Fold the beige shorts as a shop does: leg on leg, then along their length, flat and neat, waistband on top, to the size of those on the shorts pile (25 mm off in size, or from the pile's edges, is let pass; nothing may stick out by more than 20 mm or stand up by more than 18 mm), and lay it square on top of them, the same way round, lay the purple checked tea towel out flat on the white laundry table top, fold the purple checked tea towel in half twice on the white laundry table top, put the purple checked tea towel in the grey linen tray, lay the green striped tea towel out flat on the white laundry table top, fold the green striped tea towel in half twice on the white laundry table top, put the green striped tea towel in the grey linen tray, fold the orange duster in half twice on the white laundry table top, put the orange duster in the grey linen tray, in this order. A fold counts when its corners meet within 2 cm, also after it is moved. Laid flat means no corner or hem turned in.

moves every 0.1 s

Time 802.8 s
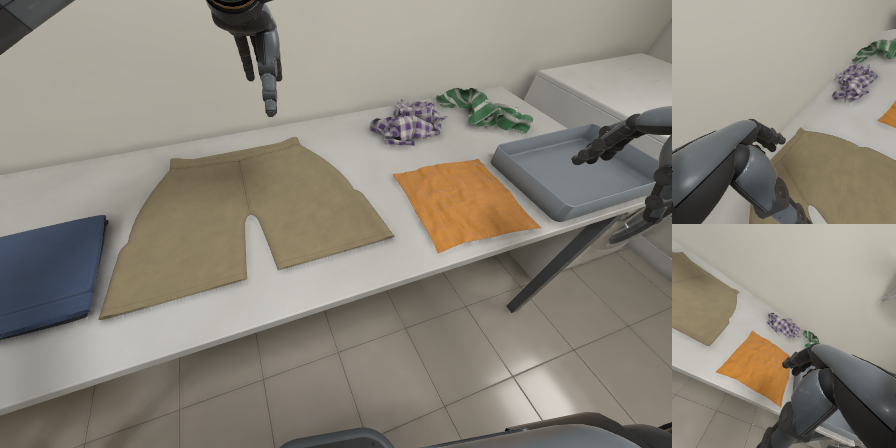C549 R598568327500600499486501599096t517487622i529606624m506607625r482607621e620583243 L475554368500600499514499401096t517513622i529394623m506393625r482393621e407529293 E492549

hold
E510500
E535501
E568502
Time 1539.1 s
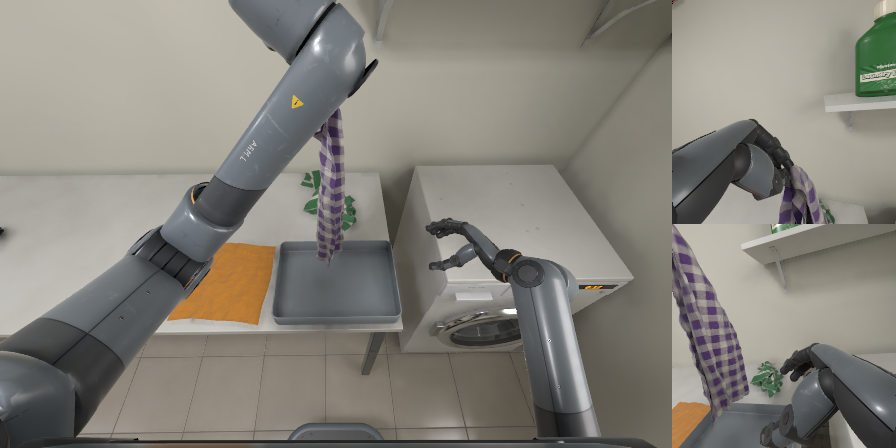C552 R556640343426564521515485598074t517502624i528592625m506593624r483593621e572622222 L492548375528581551555529422000t515456621i524443625m506448623r487450621e443588304 E500552

R497506507502504511500t500501500i500499500m500499500 L501488503500491500500
R497507505501504511500i500498500m500497500r500498500e501500499 L501489504500491500500e504483509
R497507505501504510500r500498500e501499500 L501489504500490500500e503482509
R496507505501504510500t499500500i500498500m500497500r500497500e500500500 L500489504500490500500
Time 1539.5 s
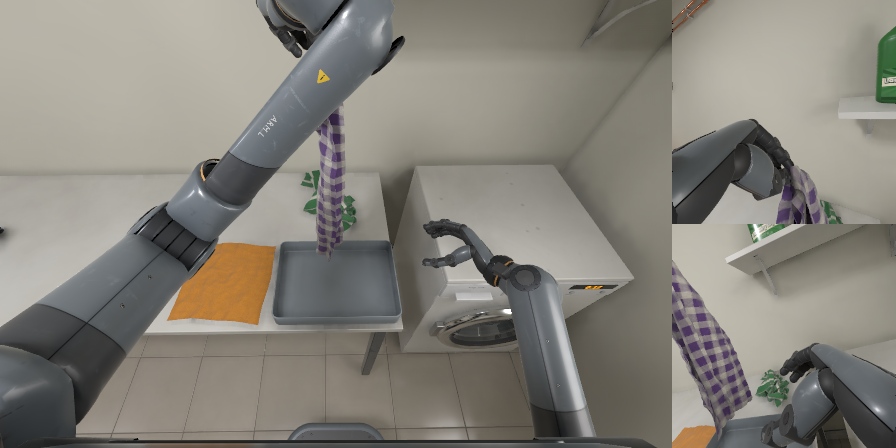C552 R554642346418551527523486596070t517504624i528590625m506591624r483591621e572621222 L492543376521581554566529431000t515456621i524443625m506448623r487450621e446581307 E500552

R494507506501504511500t500504500m500499500r500498500e498501501 L501489504500491500500
R493507505501504510500t500502500i500498500m500498500r500498500e499500501 L501489504500491500500
R492507505501504510500t500503500e497500501 L501489504501491500500e523494500
R492508505501504511500t500506500i500496500m500497500r500498500e499501501 L501489504501491500500e533499496
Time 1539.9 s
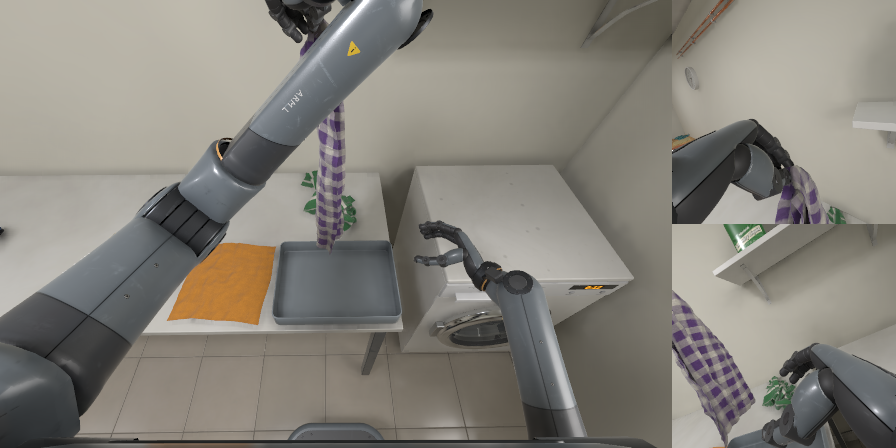C552 R551645349413537533531489594066t517506624i527588625m506589624r484589621e571622223 L493539378513581557575529441000t515456621i524443625m506448623r487450621e453576309 E500552

R492507504501504511500t500501500i500499500m500499500e502500502 L501490504500491500500e532497496
R493507504501504510500t500505500i500497500m500498500r500498500e502500502 L501490504500491500500e527493497
R492507504501504510500t500498500i500499500e496501503 L501491504500491500500e523491497
R490508504501504510500t500499500i500498500m500497500r500498500e494502504 L500490504500491501500e521489498
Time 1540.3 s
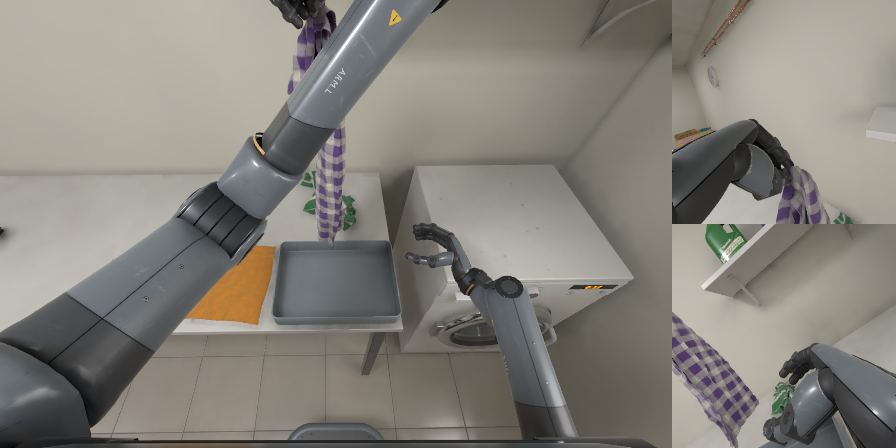C552 R547648351410521539538493592059t517510624i527586625m506587624r484587621e570622224 L492534381505581558583529452000t515456621i524443625m506448623r487450621e465573308 E500552

R489507504501504510500m500498500r500498500e496502504 L500490504500490501500e519487498
R489507503501503510500t500501500i500498500m500498500r500498500e496502504 L500491504500491500500e517487498
R491507503501503510500t500503500i500498500e493502505 L501491504501492500500e515487498
R493506502501503509500t500501500i500499500m500499500r500499500e491502504 L501492504501493500500e512488498
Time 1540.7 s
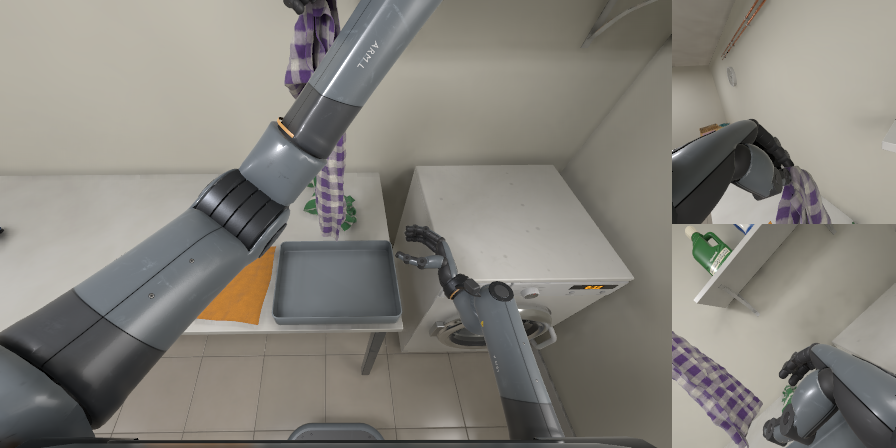C552 R543650353410507544544497590058t517509624i527584625m506585624r484585621e568623226 L493530382497582558588529463000t515456621i524443625m506448623r487450621e473567307 E500552

R495505501500502506500t500503500i500498500m500499500r500499500e494501503 L501494502500494500500e509491499
R496503501500502504500t500499500i500499500e497501502 L500496501500496500500e506493499
R497501501i500501500e499500501
Rt500499500i500501500
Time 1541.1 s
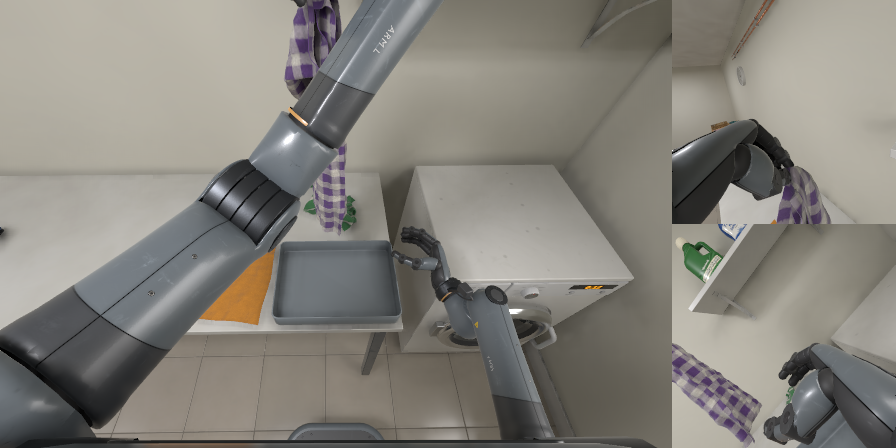C552 R541652354411500546546500589056t517510624i527583625m506584625r484584621e566623227 L493528383493582558590529469000t515456621i524443625m506448623r487450621e476564306 E500552

hold
hold
hold
hold
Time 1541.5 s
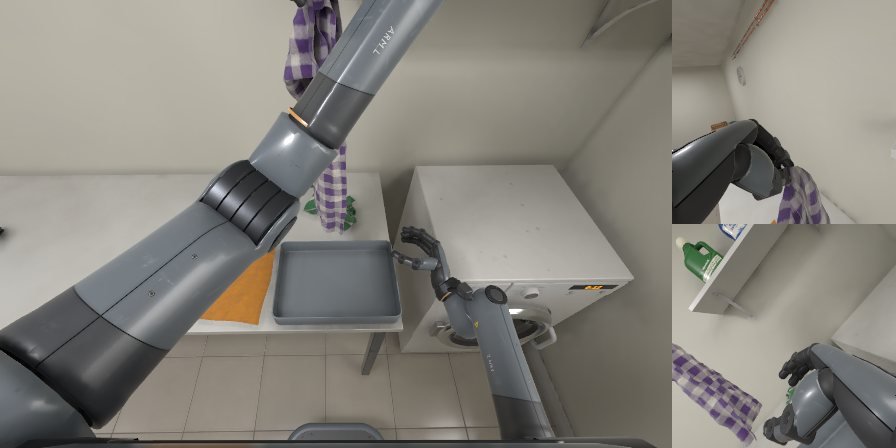C552 R541652354411500546546500589057t517510624i527584625m506584625r484584621e566623227 L493528383493581558590529469000t515456621i524443625m506448623r487450621e476564306 E500552

hold
hold
hold
hold
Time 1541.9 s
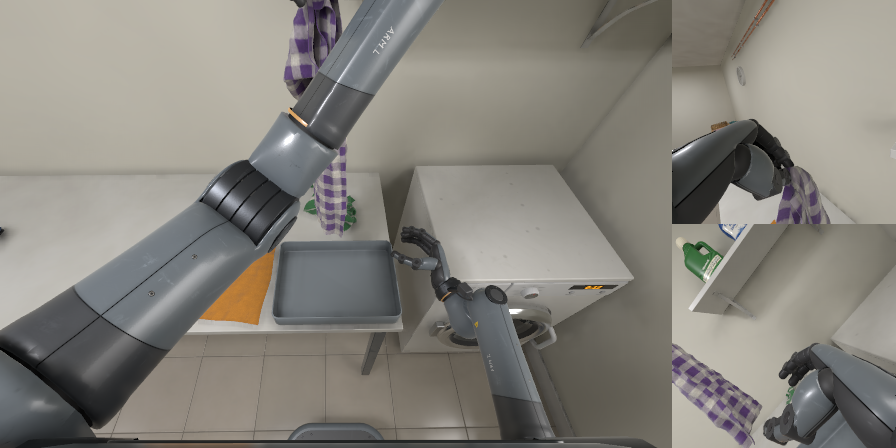C552 R541652354411500546546500589057t517510624i527584625m506584625r484584621e566623227 L493528383494581558590529469000t515456621i524443625m506448623r487450621e476564306 E500552

hold
hold
hold
hold
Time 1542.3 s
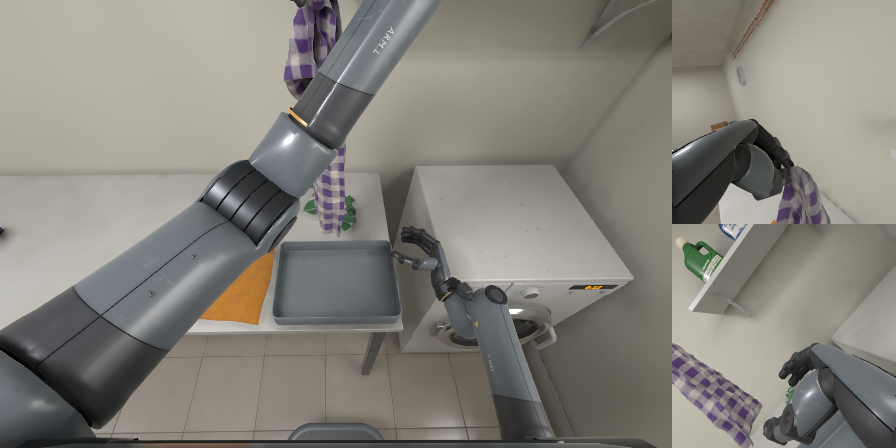C552 R541652354411500546546500589057t517510624i527584625m506584625r484584621e566623227 L493528383493581558590529469000t515456621i524443625m506448623r487450621e476564306 E500552

hold
hold
hold
hold
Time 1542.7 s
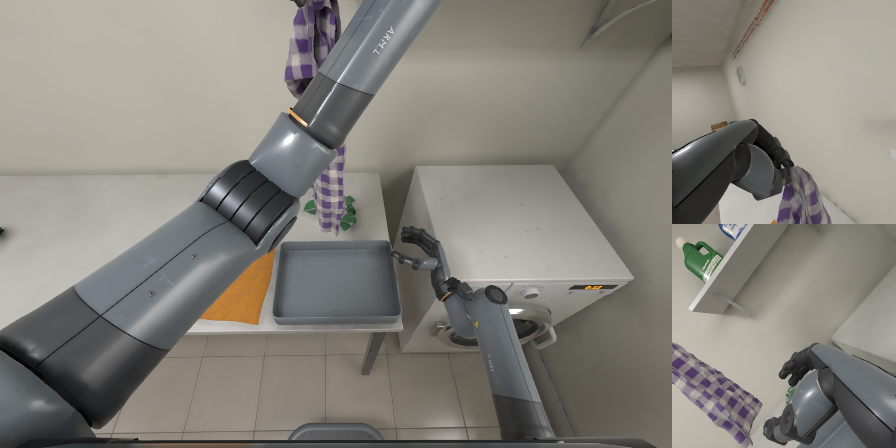C552 R541652354411500546546500589057t517510624i527584625m506584625r484584621e566623227 L493528383494581558590529469000t515456621i524443625m506448623r487450621e476564306 E500552

hold
hold
hold
hold
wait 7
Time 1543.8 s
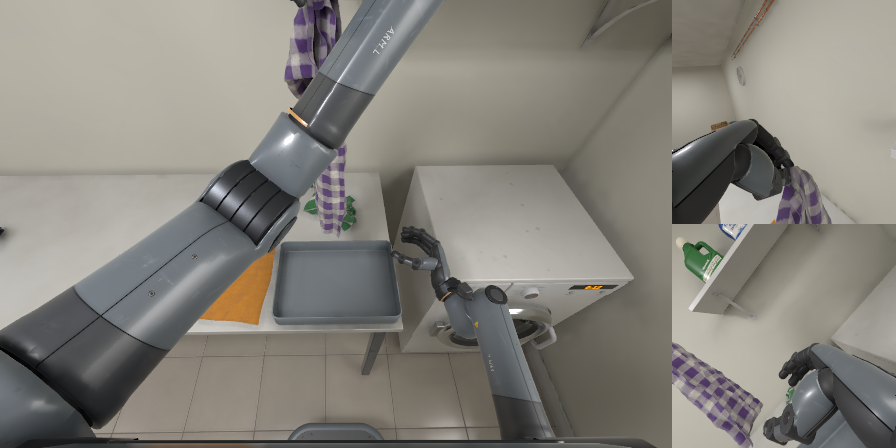C552 R541652354411500546546500589057t517510624i527584625m506584625r484584621e566623227 L493528383494581558590529469000t515456621i524443625m506448623r487450621e476564306 E500552

R494501500r500498500
R488502500t500505500i500497500m500498500r500495500e500501501
R482504502t500502500i500498500r500498500e502500502
R477505503500501500500t500504500i500495500m500495500r500495500e501500505
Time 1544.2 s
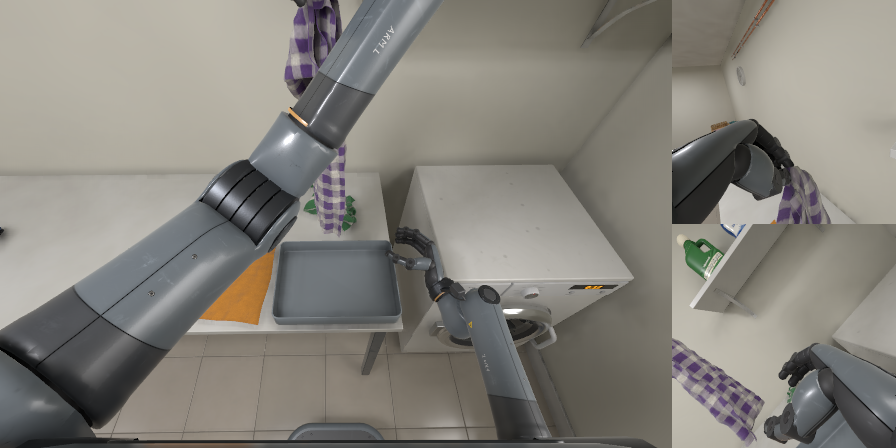C552 R537653354411500546546500589053t517513624i527582625m506582625r484581621e566623227 L493528383494581558590529469000t515456621i524443625m506448623r487450621e476564306 E500552

R475505504t500504500i500495500m500495500r500496500e499501506
R476505505500501500500i500495500m500495500r500495500e497502507
R476504506500501500500t500504500i500495500m500495500r500495500e492502507
R476503506500501500500t500504500i500495500m500495500r500495500e488502507
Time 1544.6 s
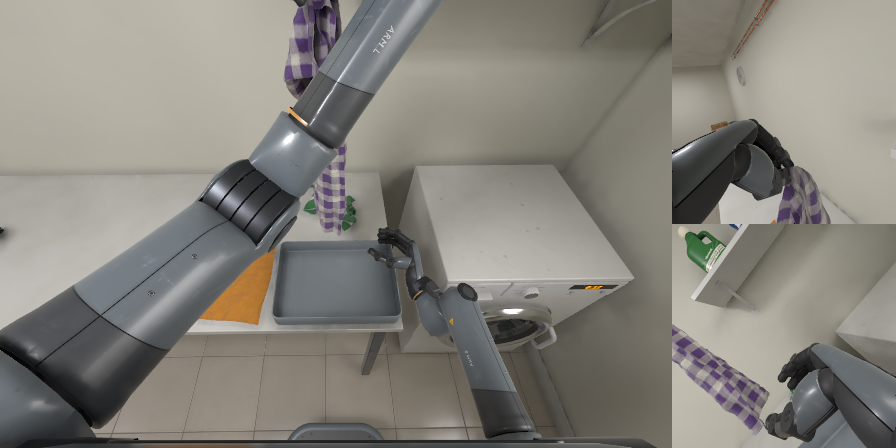C552 R526654357412500548548500588044t517516624i526576625m506577625r485576621e564624230 L493528383493581558590529469000t515456621i524443625m506448623r487450621e476564306 E500552

R477502506500501500500t500504500i500495500m500495500r500495500
R477501507500501500500t500504500i500495500m500495500r500496500
R478500509t500504500
R479500510m500499500
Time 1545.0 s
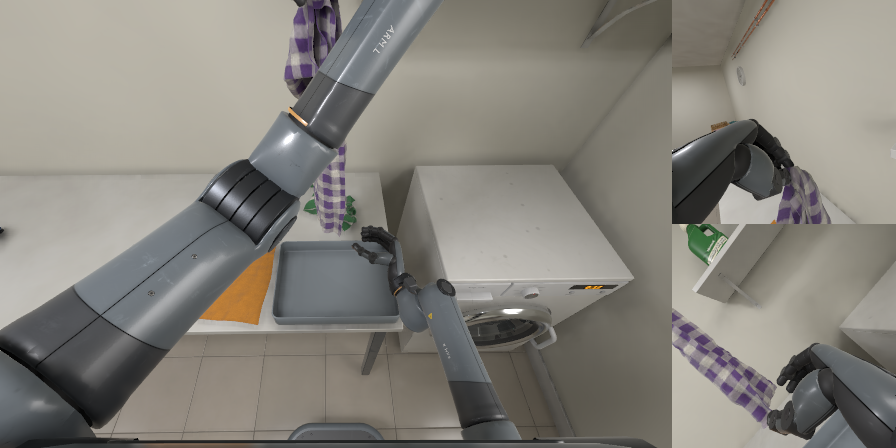C552 R516655360413500549549500587033t517521624i526570625m506571625r485571621e558625234 L493528383493581558590529469000t515456621i524443625m506448623r487450621e476564306 E500552

R479501512t500510498i500495499m500497499
R478500513t500502500i500499500m500499500
R479500513t500506499i500497500m500498500e493499516
R479500512t500497501i500502501m500501501e497499516
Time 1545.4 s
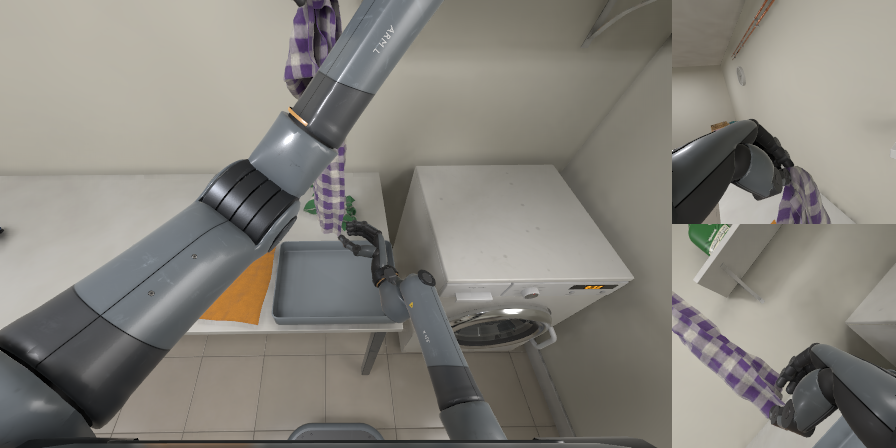C552 R506655366413500549549500587026t517526623i525568625m506569624r485570621e553625240 L493528383493581558590529469000t515456621i524443625m506448623r487450621e476564306 E500552

R481500510i500502500e497499515
R484500509m500501500e497498513
R488500507e497498510
R492500504e498499507
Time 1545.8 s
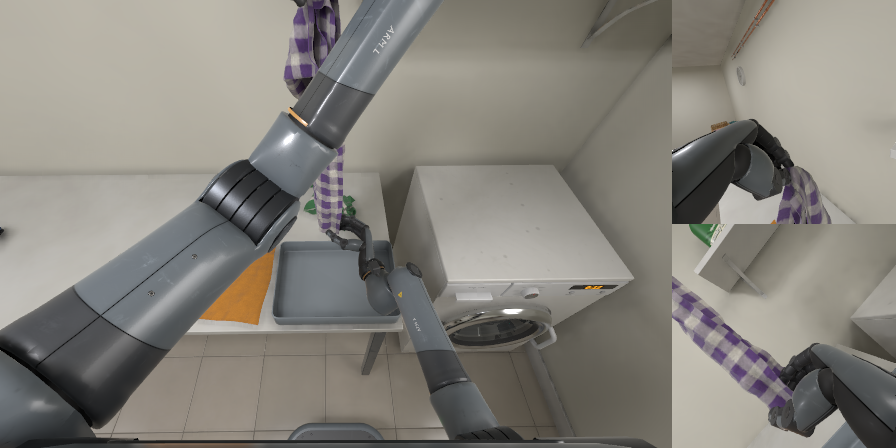C552 R499655370413500549549500587029t517524624i526570625m506570625r485570621e551624246 L493528383493581558590529469000t515456621i524443625m506448623r487450621e476564306 E500552

R496499502
R499500500
hold
hold
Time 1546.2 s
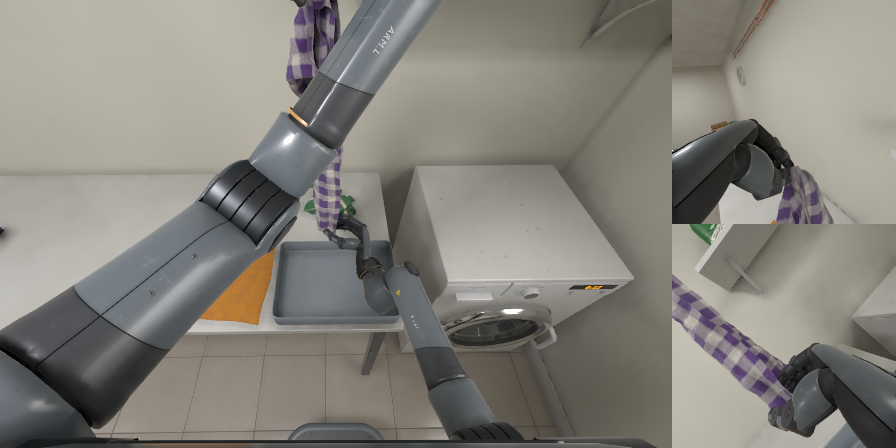C552 R498655370413500549549500587029t517524624i526570625m506570625r485570621e551624247 L493528383494581558590529469000t515456621i524443625m506448623r487450621e476564306 E500552

hold
hold
hold
hold
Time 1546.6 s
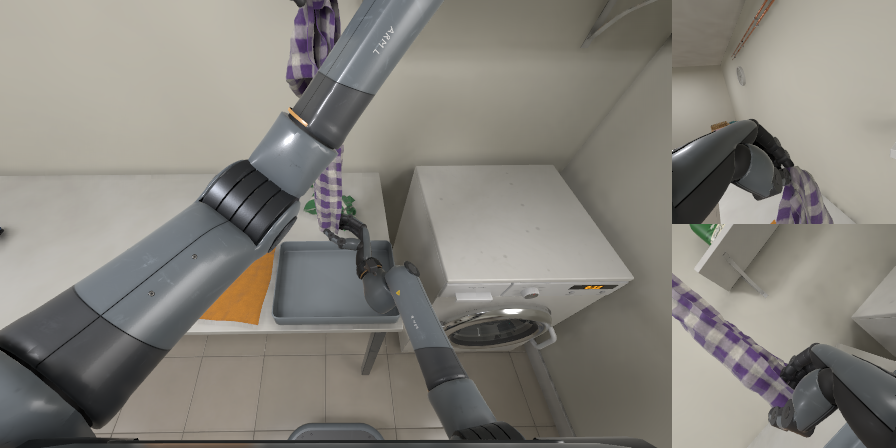C552 R498655370413500549549500587029t517524624i526570625m506570625r485570621e551624247 L493528383494581558590529469000t515456621i524443625m506448623r487450621e476564306 E500552

hold
hold
hold
hold
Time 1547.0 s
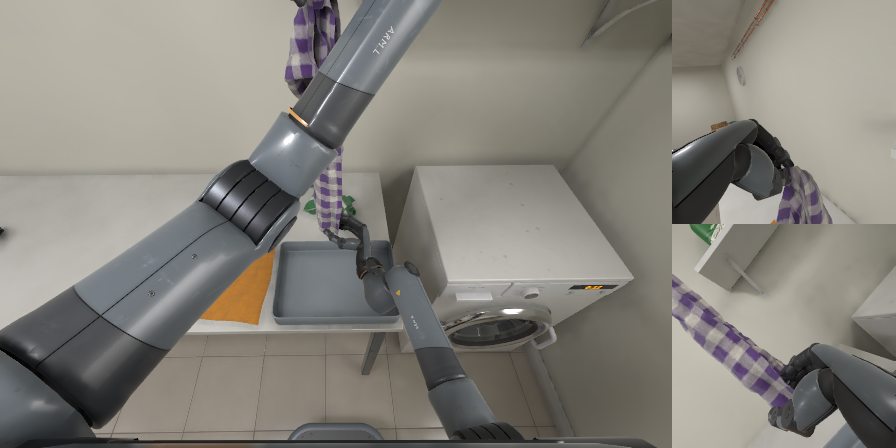C552 R498655370413500549549500587029t517524624i526570625m506570625r485570621e551624247 L493528383494581558590529469000t515456621i524443625m506448623r487450621e476564306 E500552

hold
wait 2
Rt500503499r500495500
Rt500507499i500497500m500498500r501494500
Rt500506500i500496500m500495500r500496500e504500502
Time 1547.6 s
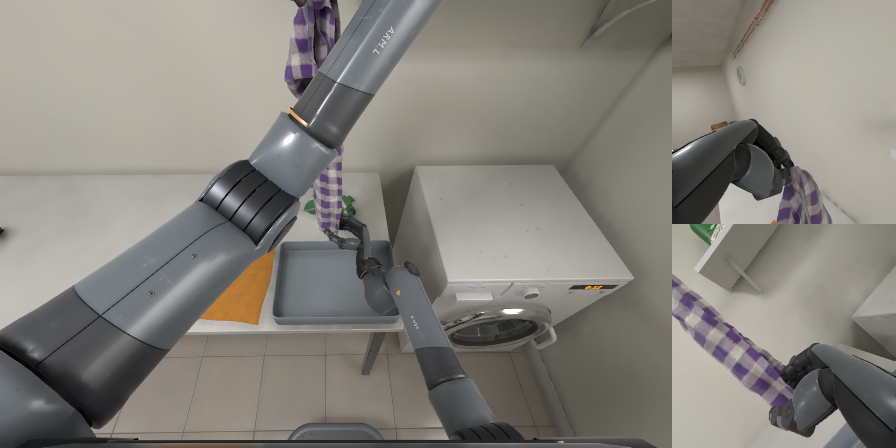C552 R498655370413500549549500587027t517526623i526569625m506570625r486567621e551624247 L493528383494581558590529469000t515456621i524443625m506448623r487450621e476564306 E500552

R499500501i500496500r500497500
Rt500502500i500495500m500495500r500495500
Rt500504500i500495500m500495500
R499499500t500504500i500495500m500495500r500495500
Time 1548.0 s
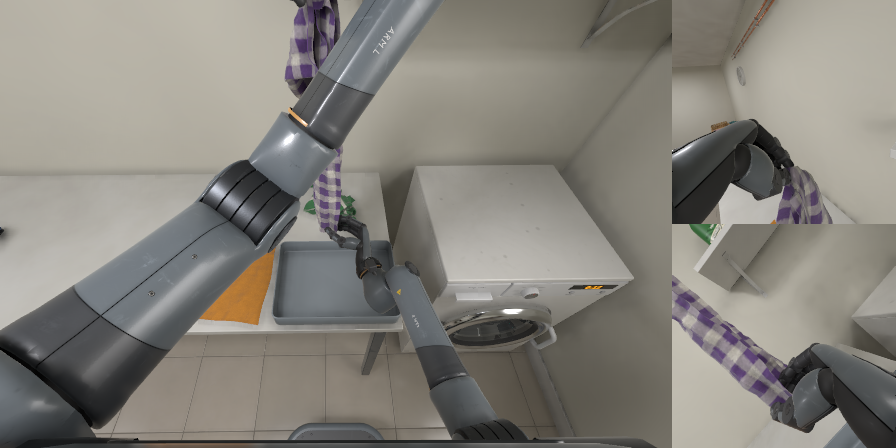C552 R498655371413500549549500587016t517531623i525564625m506564625r486562621e552624248 L493528383493581558590529469000t515456621i524443625m506448623r487450621e476564306 E500552

Ri500495500m500495500r500495500
Rt500504500i500495500m500495500r500495500
R500500501t500504500i500495500m500495500r500495500
Rt500504500i500495500m500495500r500495500
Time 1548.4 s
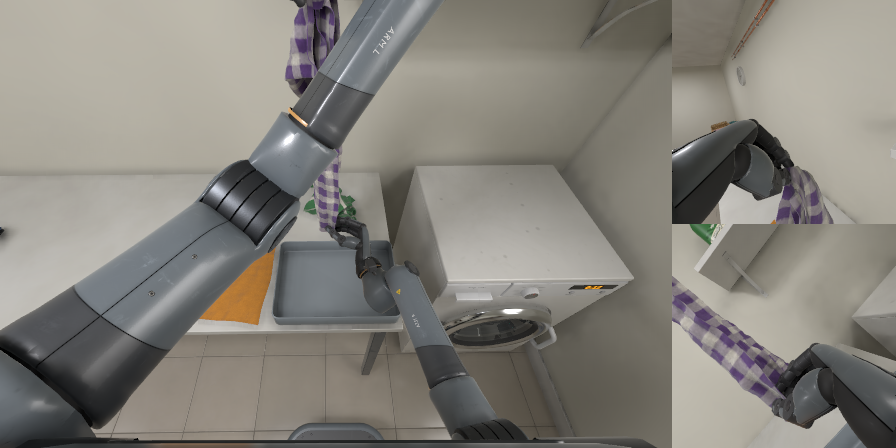C552 R497655371413500549549500587005t517536624i524558625m506557625r487556621e552624248 L493528383494581558590529469000t515456621i524443625m506448623r487450621e476564306 E500552

Rt500504500i500495500m500495500r500495500
Rt500505500i499495500m500495500r500495500
Rt500505500i499494500m500495500r500495500
Rt500506500i499494499m500494500r500496500
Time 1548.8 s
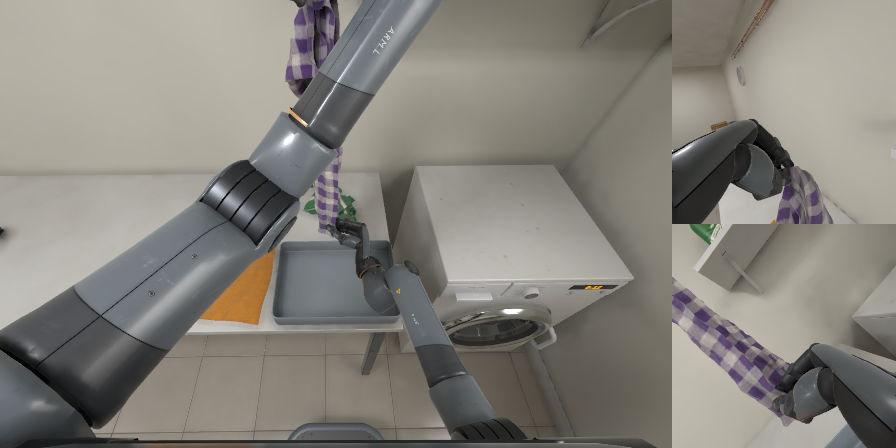C552 R497655371413500549549500587000t517538624i524554626m506553625r487550621e552624248 L493528383494581558590529469000t515456621i524443625m506448623r487450621e476564306 E500552

Rt500505499i500496499m500498499
Rt501517494i499489496m500494497
Rt503528488i499483493m500490494
Rt504534485i498479491m500488494
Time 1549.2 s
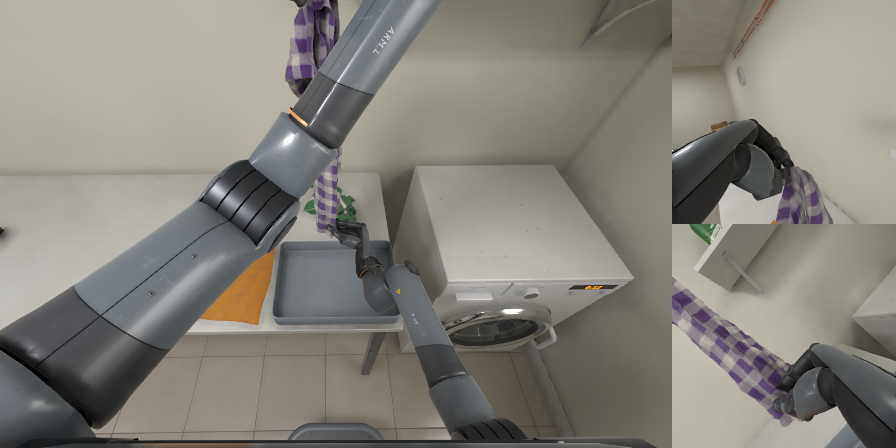C552 R497655371413500549549500587000t515539624i524553626m506552626r487548621e552624248 L493528383494581558590529469000t515456621i524443625m506448623r487450621e476564306 E500552

Rt505533485
hold
hold
hold
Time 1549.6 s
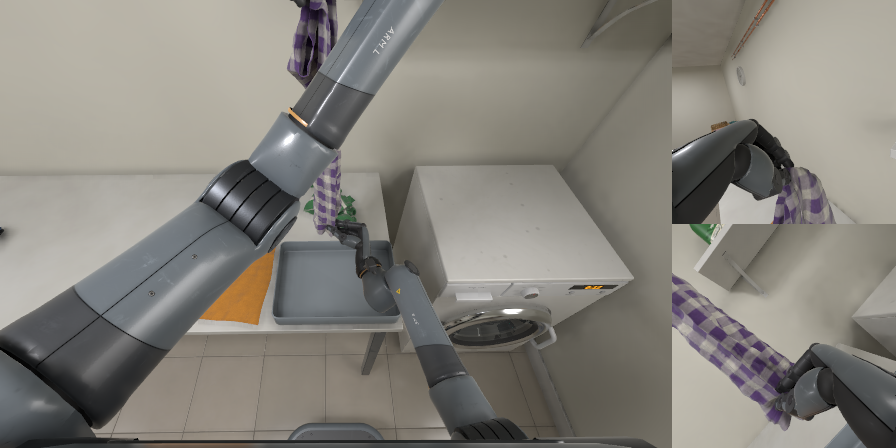C552 R497655371413500549549500587000t514540624i524551625m506552626r487548621e552624248 L493528383494581558590529469000t515456621i524443625m506448623r487450621e476564306 E500552

hold
hold
hold
hold
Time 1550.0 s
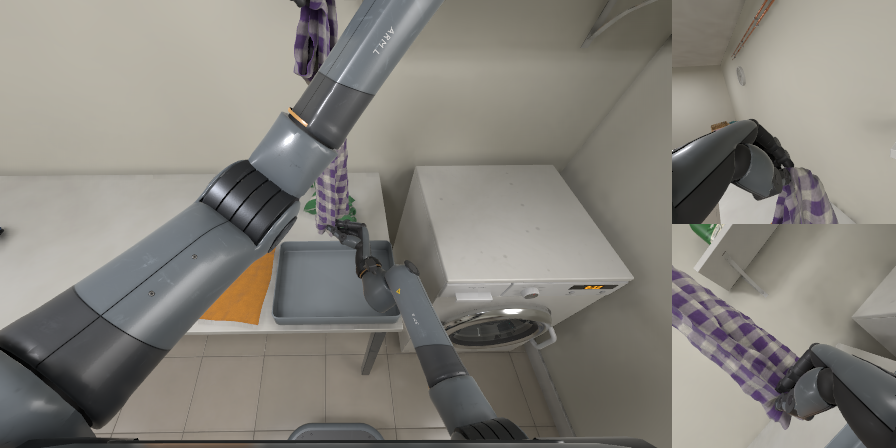C552 R497655371413500549549500587000t514540624i524551625m506552626r487548621e552624248 L493528383494581558590529469000t515456621i524443625m506448623r487450621e476564306 E500552

hold
hold
hold
hold
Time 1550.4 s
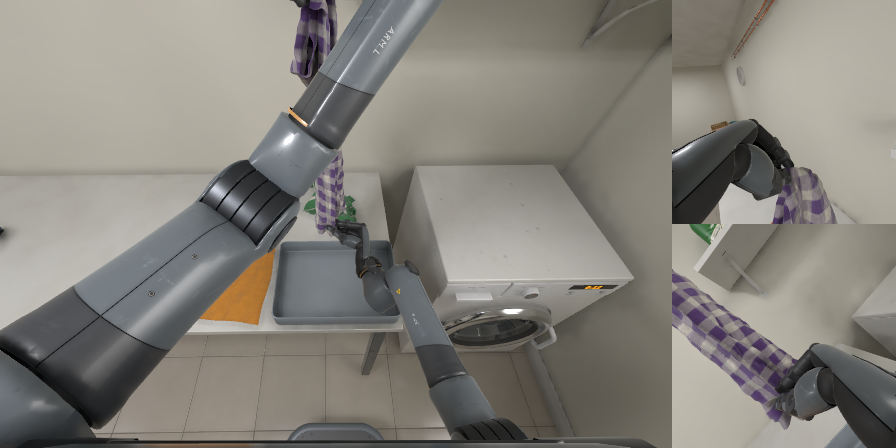C552 R497655371413500549549500587000t514540624i524551625m506552626r487548621e552624248 L493528383494581558590529469000t515456621i524443625m506448623r487450621e476564306 E500552

hold
hold
hold
hold
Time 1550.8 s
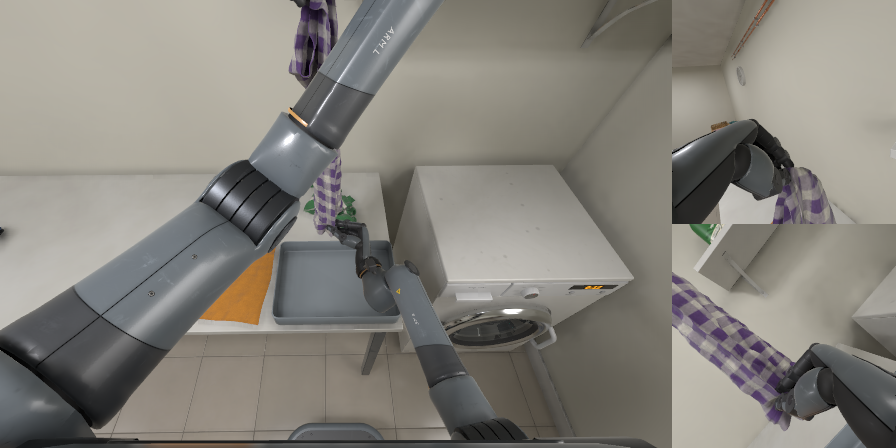C552 R497655371413500549549500587000t514540624i524551625m506552626r487548621e552624248 L493528383494581558590529469000t515456621i524443625m506448623r487450621e476564306 E500552

hold
hold
R504498498500500499500 L498501499500502500500
R508496496500499499500 L497502497500505500500e491508502
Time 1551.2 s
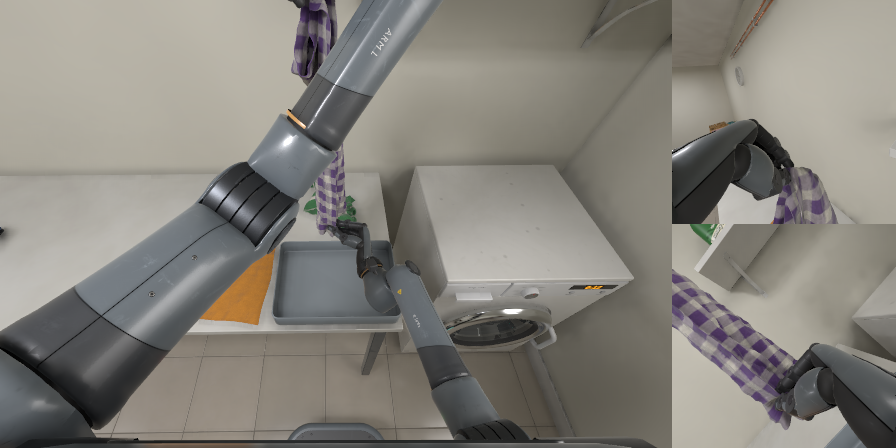C552 R499655370413501549549500587000t514540624i524551625m506552626r487548621e553624248 L492529383495582558590529467000t515456621i524443625m506448623r487450621e475565306 E500552

R513493493499498498500 L495504495500508500500e485513503
R515491492499497497500 L494506494500511500500e481517502
R517490492499496497500 L494508494500512500500e479517502
R517488493499496498500 L493509494500512500500e477518501
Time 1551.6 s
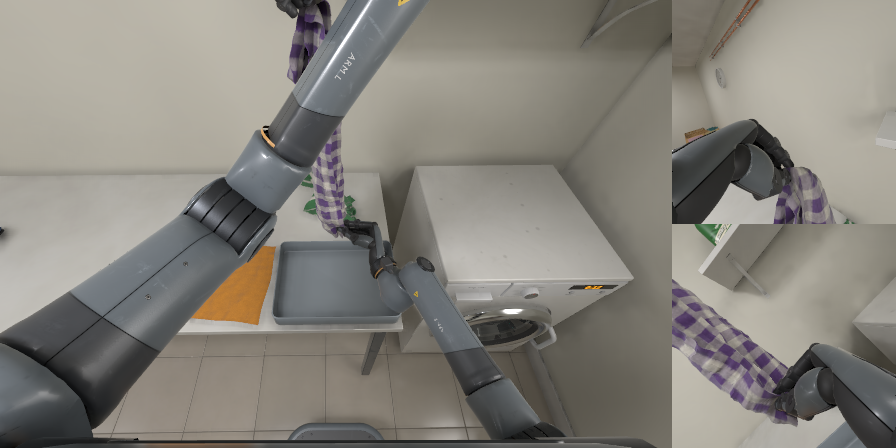C552 R504652368411505545545499589000t514540624i524551625m506552626r487548621e567623246 L490531381503581558584530454000t515456621i524443625m506448623r487450621e468571308 E500552

R516488493498496498500 L492511494500512500500e477518500
R515487494498496497500 L492511494500512500500e481519497
R515486496499496496500 L491512493499511500500e485520495
R515484497499495495500 L491513493499511500500
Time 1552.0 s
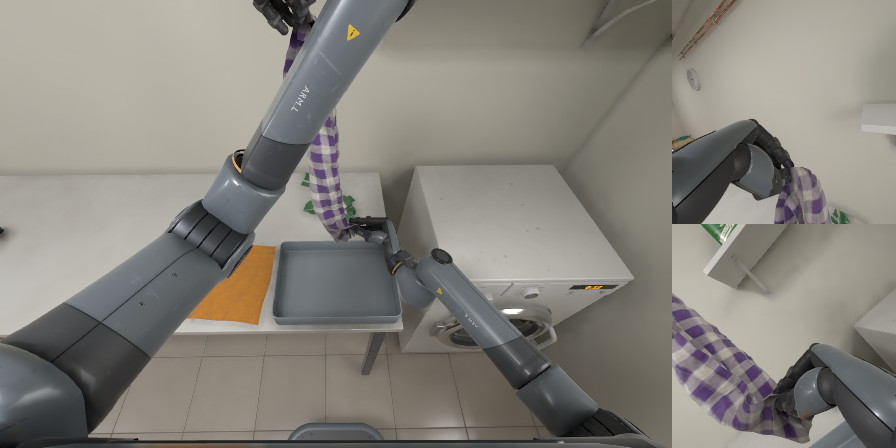C552 R512645365409511539539499592000t514541624i524551625m506552626r487548621e586617249 L487537378514582556573530438000t515456621i524443625m506448623r487450621e459580306 E500552

R515482497498495493500 L491515494500512500500
R514481498498495492500 L491516494500512500500
R514481498498495493500 L489518494499512500500e480521489
R514479499498495493500e535451526 L488520494499512500500e472520489
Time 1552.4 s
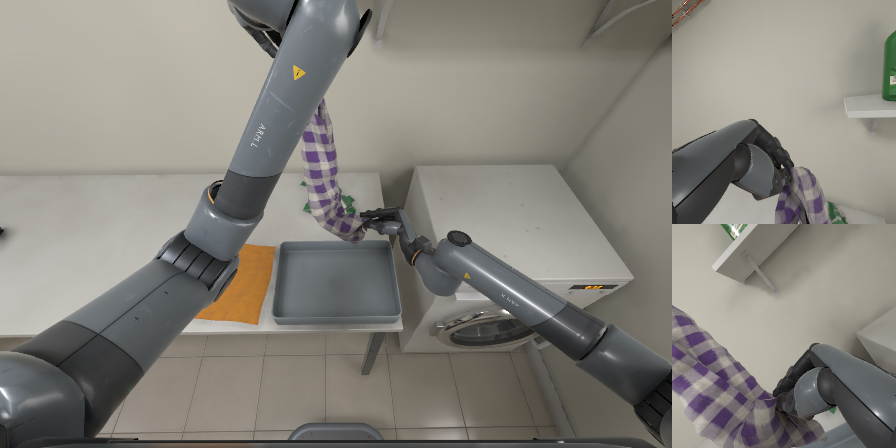C552 R518638363408522532533499595000t514541624i524551625m506552626r487548621e605601258 L483545375524582552560530426000t515456621i524443625m506448623r487450621e452590302 E500552

R513478499498495492500 L488521493500511499500e468519488
R513477499498495492500 L487521493500511499500e468519486
R513477498498495492500e519446520 L487522493500512500500e475520483
R513476498498495492500e515444519 L488522493500512500500e481521479
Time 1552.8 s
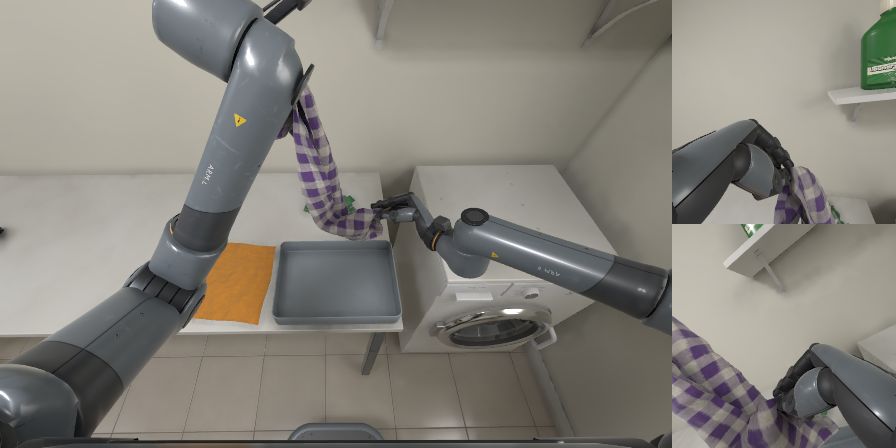C552 R525628362409534525526498597000t514541624i524551625m506552626r487548621e617578268 L478555372534581547546530416000t515456621i524443625m506448623r487450621e439598296 E500552

R513476499497495493500e510446515 L489522493500512500500
R512476499497495493500e506448512 L489522493499512500500
R511476498498495492500e503449509 L488522494499512500500
R510476499498495492500 L487521494500511500500
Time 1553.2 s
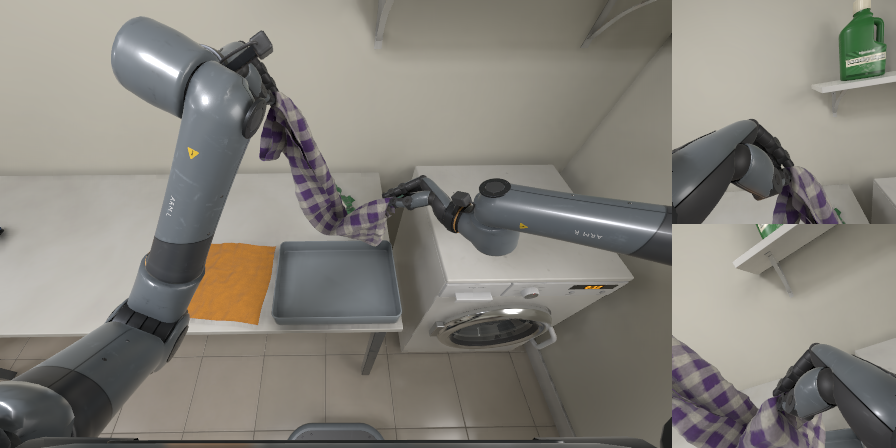C552 R530618361412545517519499598000t514541624i524551625m506552626r487548621e620555273 L473564369542582540530529409000t515456621i524443625m506448623r487450621e432607286 E500552

R509476499498495493500 L488520493500509500500
R509475499499495493500 L489519493500508500500
R509475498500495492500 L489519494500507500500
R509475498500495492500 L489520493500506500500
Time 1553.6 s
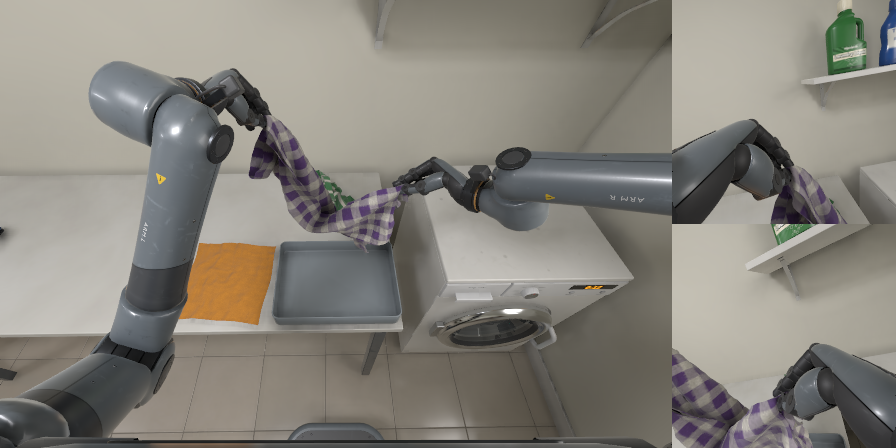C552 R535608361417555510512499599000t514541624i524551625m506552626r487548621e618535274 L468573366546582535519530406000t515456621i524444625m506448623r487450621e428612276 E500552

R508475498499495492500 L489520493500506500500
R507475499499495492500 L489519493500507500500
R507474499500495493500 L488520494499507500500
R506474499500495493500 L488519494499506500500
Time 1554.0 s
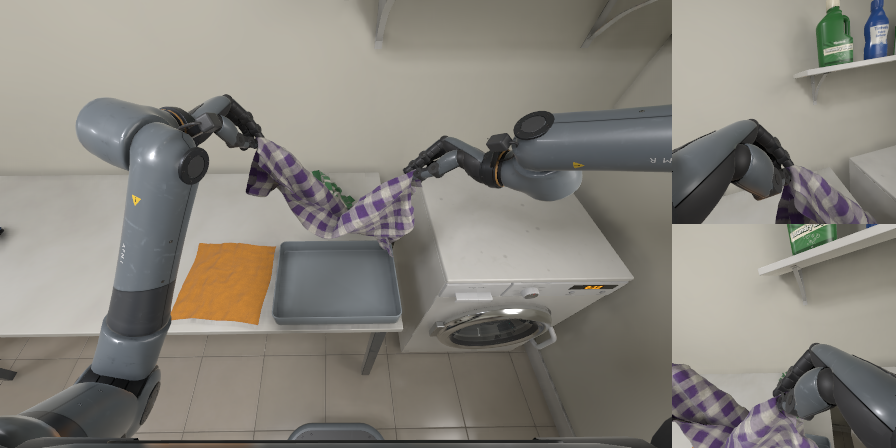C552 R539597360423564504505499600000t514541624i524551625m506552626r487548621e614519272 L464582363549582530510529405000t515455621i524444625m506448623r487450621e424616267 E500552

R506476499499496493500 L490517494500506500500
R505479499499497494500 L492515495500505500500
R504484499500497495500 L494511496500504500500
R503489499500498496500 L495507497500503500500
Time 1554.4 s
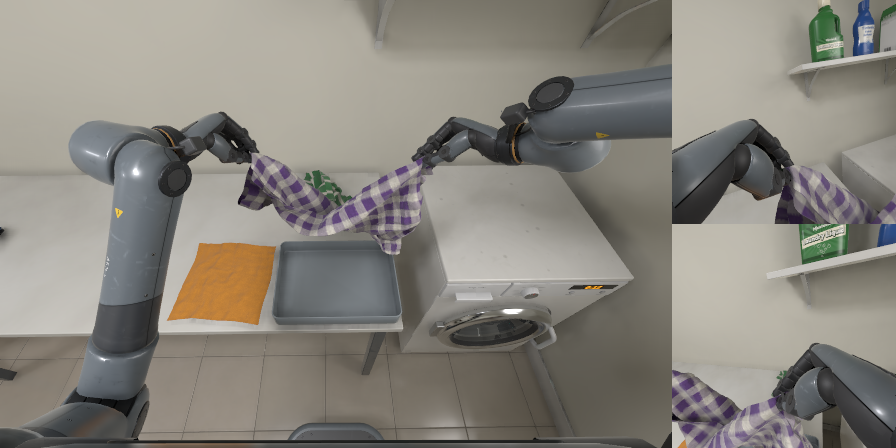C552 R541589359429570501500499600000t514541624i524551625m506552626r487548621e609508269 L460588361551582527503530405000t515455621i524444625m506448623r487450621e422618261 E500552

L498503499
R500498501
R500500501
R500500500 L500500500
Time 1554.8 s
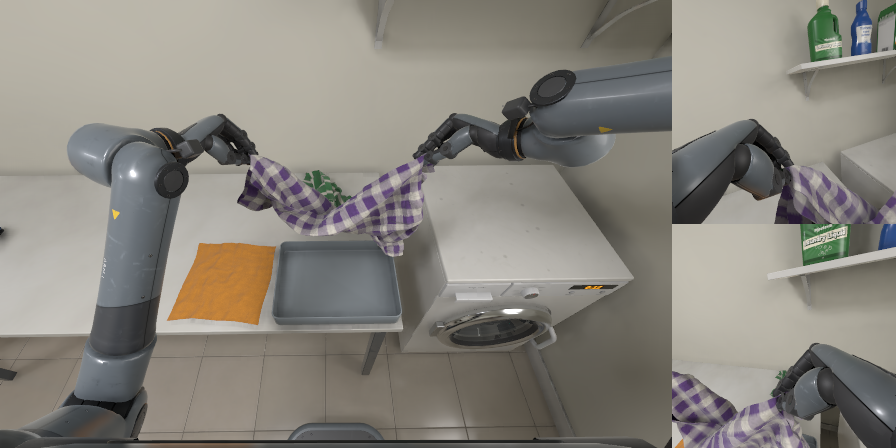C552 R541589359429571500500500600000t514541624i524551625m506552626r487548621e608506269 L460588361551582526502530405000t515455621i524444625m506448623r487450621e422618260 E500552

hold
hold
R499499499 L499500499
hold
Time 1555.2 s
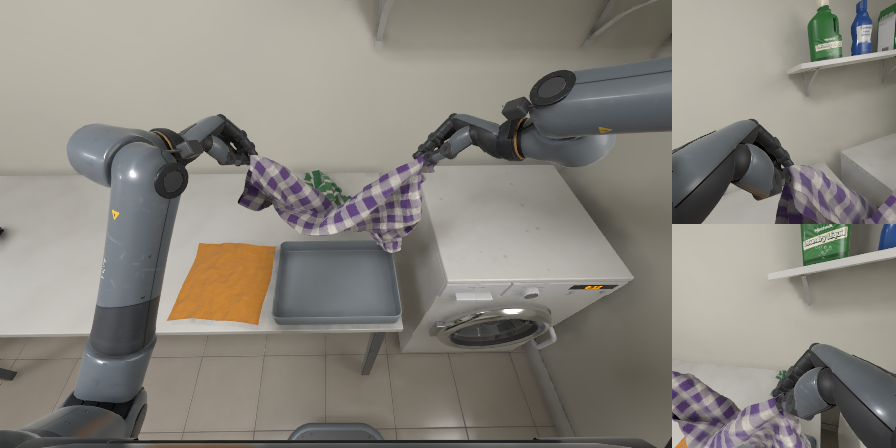C552 R541588359429571500500499600000t514541624i524551625m506552626r487548621e608506269 L460588361551582526502530404000t515455621i524444625m506448623r487450621e422618260 E500552

hold
hold
hold
hold
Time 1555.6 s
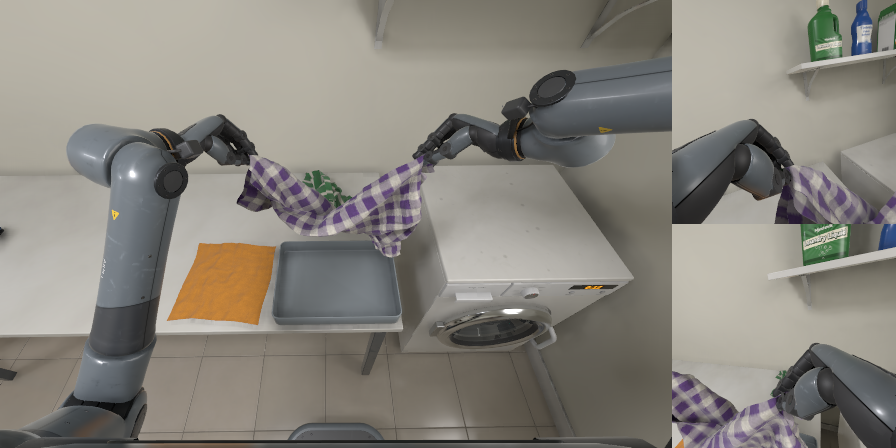C552 R541588359429571500500499600000t514541624i524551625m506552626r487548621e608506269 L460588361551582526502530404000t515455621i524444625m506448623r487450621e421618259 E500552

hold
hold
hold
hold
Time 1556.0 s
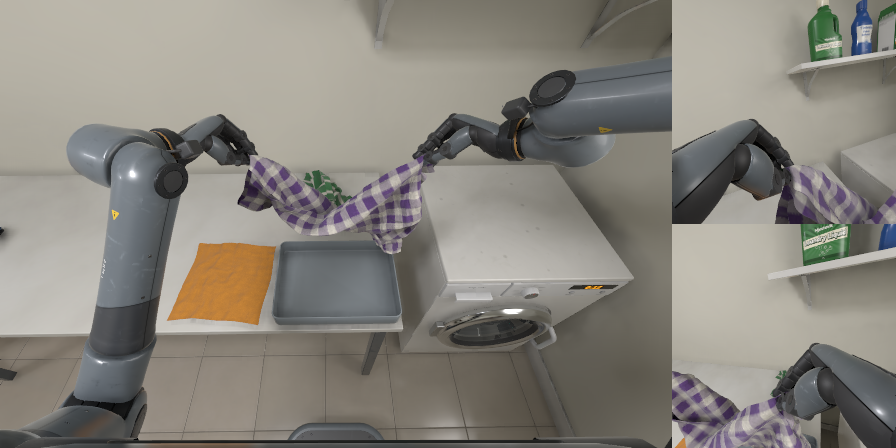C552 R541588359429571500500499600000t514541624i524551625m506552626r487548621e608506269 L460588361551582526502530404000t515455621i524444625m506448623r487450621e422618260 E500552

hold
hold
hold
hold
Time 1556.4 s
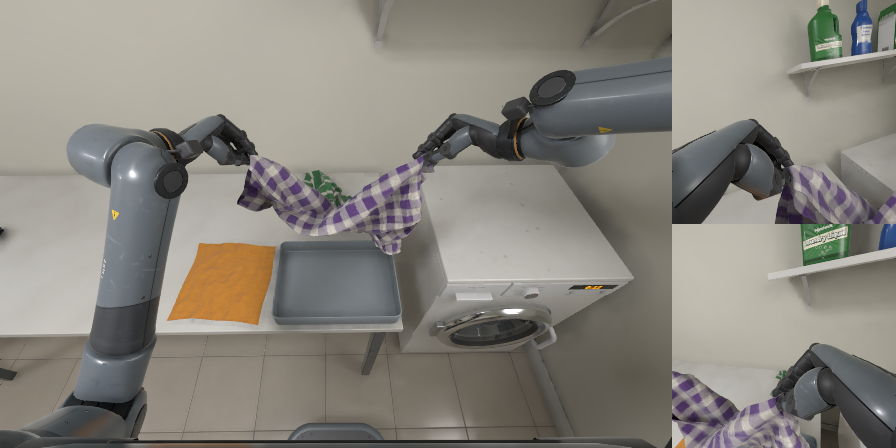C552 R541588359429571500500499600000t514541624i524551625m506552626r487548621e608506269 L460588361551582526502530404000t515455621i524444625m506448623r487450621e421618260 E500552

hold
hold
hold
hold
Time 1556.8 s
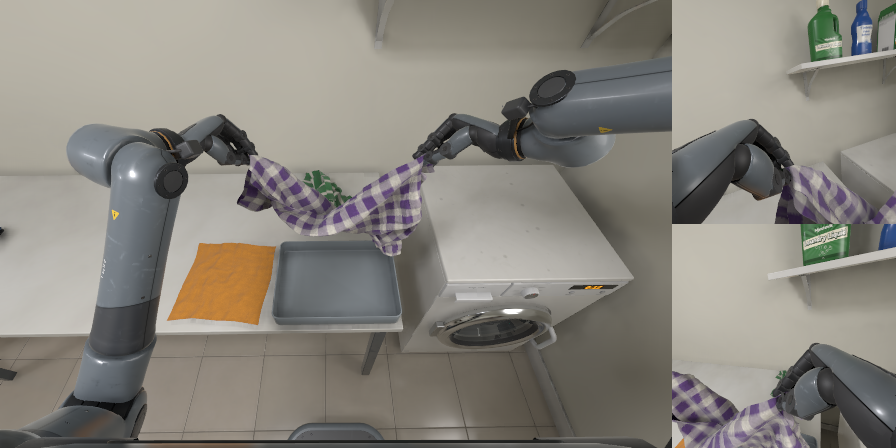C552 R541588359429571500500499600000t514541624i524551625m506552626r487548621e608506269 L460588361551582526502530404000t515455621i524444625m506448623r487450621e422618260 E500552

hold
hold
hold
hold
hold
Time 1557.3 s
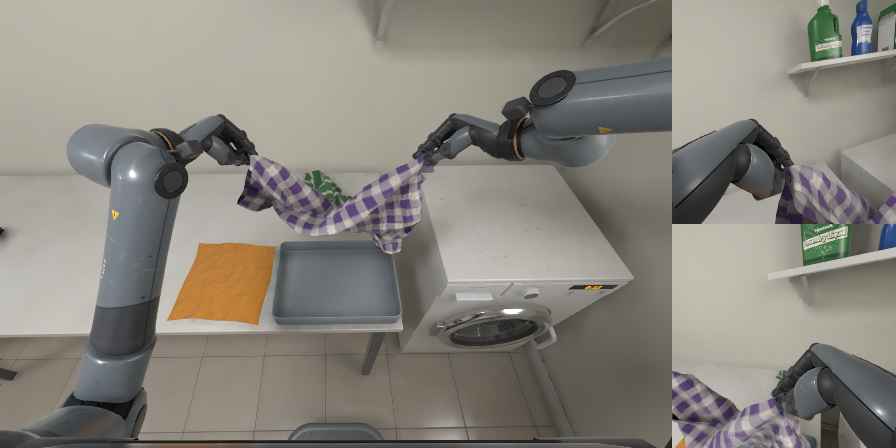C552 R541588359429571500500499600000t514541624i524551625m506552626r487548621e608506269 L460588361551582526502530404000t515455621i524444625m506448623r487450621e422618260 E500552

hold
hold
Re503504498
hold
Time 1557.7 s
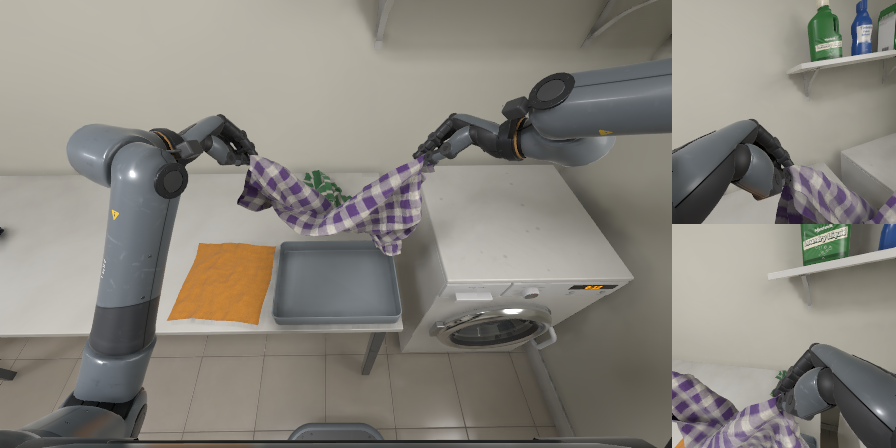C552 R541588359429571500500500600000t514541624i524551625m506552626r487548621e609506268 L460588361551582526502529404000t515455621i524444625m506448623r487450621e422618260 E500552

R499500499
hold
hold
hold
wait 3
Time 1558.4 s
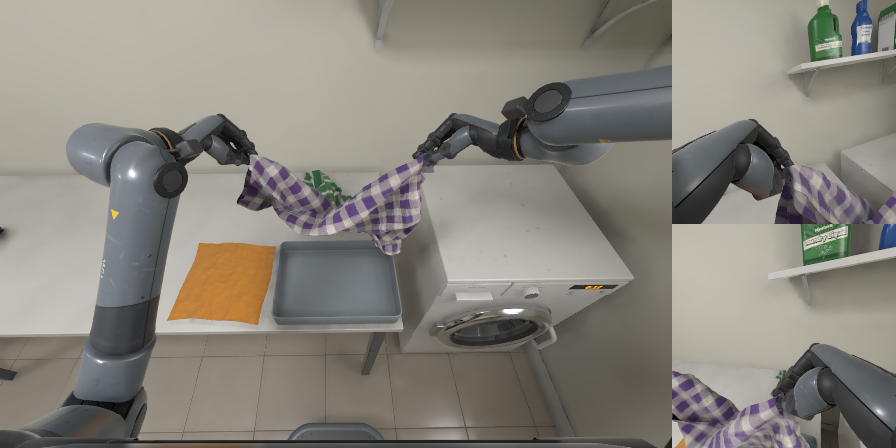C552 R541588359429571500500499600000t514541624i524551625m506552626r487548621e609506268 L460588361551582526502530404000t515455621i524444625m506448623r487450621e421618260 E500552

B500500503
B500500509
B500500518
B500500526
